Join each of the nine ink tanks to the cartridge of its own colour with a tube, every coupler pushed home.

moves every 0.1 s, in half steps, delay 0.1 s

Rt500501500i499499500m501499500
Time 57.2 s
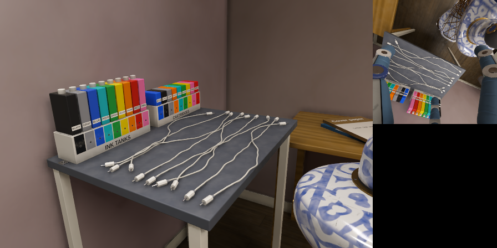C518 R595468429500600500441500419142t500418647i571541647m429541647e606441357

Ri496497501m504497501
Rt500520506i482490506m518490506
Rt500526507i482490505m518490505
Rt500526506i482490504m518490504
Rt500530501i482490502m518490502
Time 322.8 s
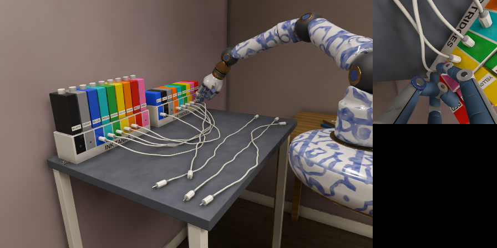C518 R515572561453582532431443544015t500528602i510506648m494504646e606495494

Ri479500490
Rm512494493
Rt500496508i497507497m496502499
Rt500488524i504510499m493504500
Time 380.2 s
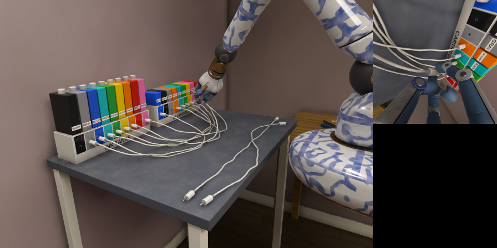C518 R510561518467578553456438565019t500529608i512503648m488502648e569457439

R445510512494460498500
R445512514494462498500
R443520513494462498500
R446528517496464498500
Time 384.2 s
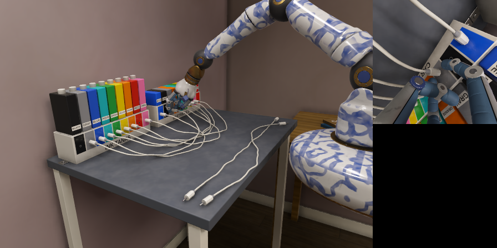C518 R485571527452583529428444542034t500529603i522508648m478507646e576479475

hold
hold
R518504488504504502500
R539506475503508503500
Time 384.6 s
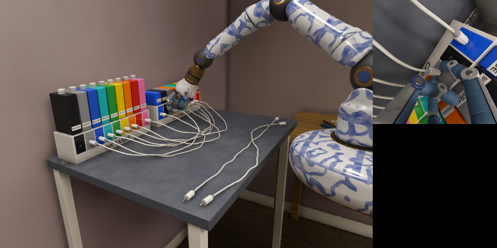C518 R486572526452583530429444543033t500528603i517511649m478512648e576477473

R535504478501506503500i504497499m502494499
R515500491i504496499m503486497
Rm504483495
Ri501501499m502498498
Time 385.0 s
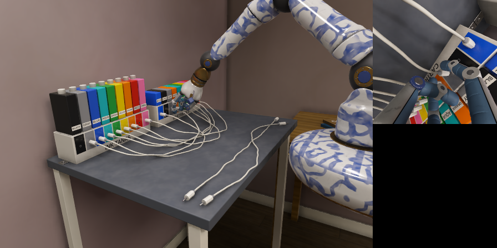C518 R490572524452582532431442544032t500529603i520508648m479505647e576473470

Ri490498499m511502500
Ri488497498m513502500
Ri489496498
Ri490495497m508497498
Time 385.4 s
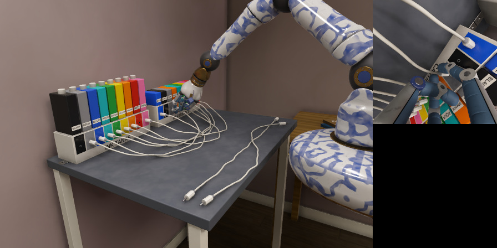C518 R490572523452582532431443544018t500529603i511506647m491504646e576473470

Ri488494496m509497497
Ri488494495m513496494
Rt500500499m517496492
Rt500500498m518497490
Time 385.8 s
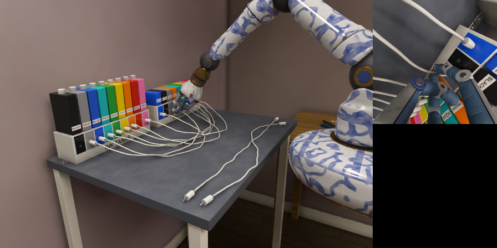C518 R490572524452582532431443544015t500529602i510503647m492502646e576473470

Rt500500499m519499490
Rm520500489
hold
hold
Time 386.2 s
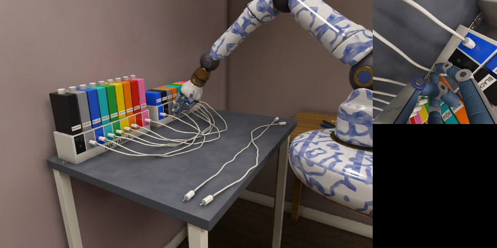C518 R490572524452582532431443544015t500529601i511503648m494503646e576473470

hold
R491496505
R482494512
R476494516t500499498m502501499
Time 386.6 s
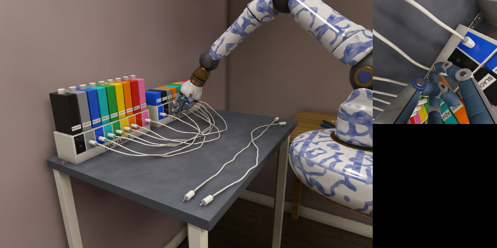C518 R489572524452582531431443544015t500528601i513499647m496498644e576474471

R472494516m501506500
R469494518t500499499m502514501e493520512
R471494518m501515504e493520512
R476500516t500500501m501514505e492516508
